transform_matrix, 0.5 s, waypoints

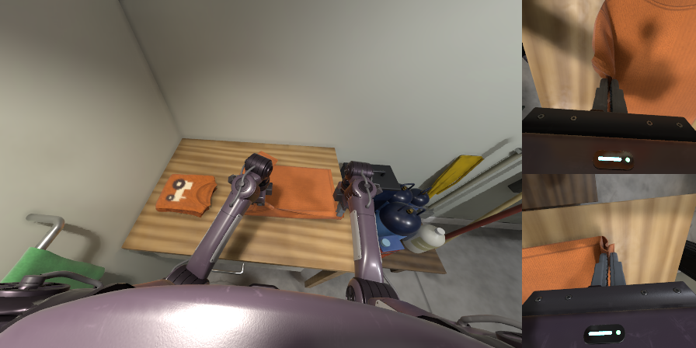R 467 -284 499, -25 0 -97, -97 1 25, 3. L 459 41 553, -1 0 -100, 100 -1 -1, 4. Base. Head 5 52. Camera 130 5 1154, 61 5 -79, 9 -100 0
right matrix: -0.006 -0.969 -0.247 0.467 -1.000 0.006 0.004 -0.284 -0.002 0.247 -0.969 0.499; gripper: 0.003
left matrix: 0.008 1.000 -0.006 0.459 1.000 -0.008 -0.003 0.041 -0.003 -0.005 -1.000 0.553; gripper: 0.004
base: 0.000 0.000 0.000
head: 0.088 0.907

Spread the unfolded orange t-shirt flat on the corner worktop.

right matrix: -0.005 -0.939 -0.344 0.497 -1.000 0.004 0.004 -0.283 -0.002 0.344 -0.939 0.496; gripper: 0.000
left matrix: 0.008 1.000 0.000 0.531 1.000 -0.008 -0.001 0.040 -0.001 0.000 -1.000 0.543; gripper: 0.005
head: 0.090 0.907
